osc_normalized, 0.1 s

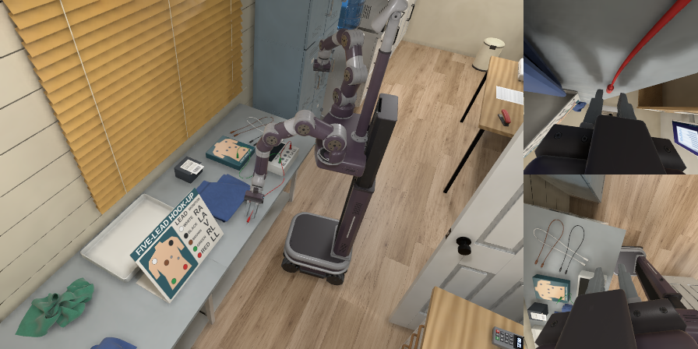R 229 -425 1178, 3 -3 -100, -98 -21 -2, 28. L 393 401 811, 0 76 -65, -100 1 2, 29. Base. Camera 62 1503 2253, 17 -69 -70, -96 -28 4

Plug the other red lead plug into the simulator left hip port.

[0.000, 0.000, 0.000, 0.000, 0.000, 0.000, 0.41, 0.005, 0.008, -0.011, 0.000, 0.000, 0.000, 0.39, 0.000, 0.000, 0.000]
